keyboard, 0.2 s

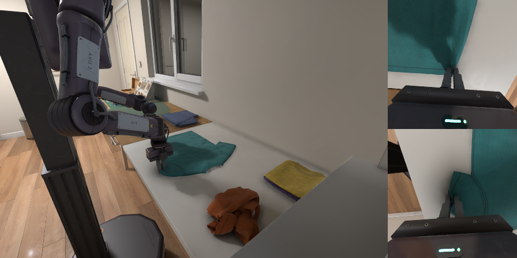R -157 491 680, 0 100 1, 83 -1 55, 9. L -260 491 978, 0 100 1, -83 1 -56, 5. Base. Camera 1305, 0 39 92, 100 1 0

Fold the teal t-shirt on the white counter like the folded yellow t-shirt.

R> w1 x3 L> z2
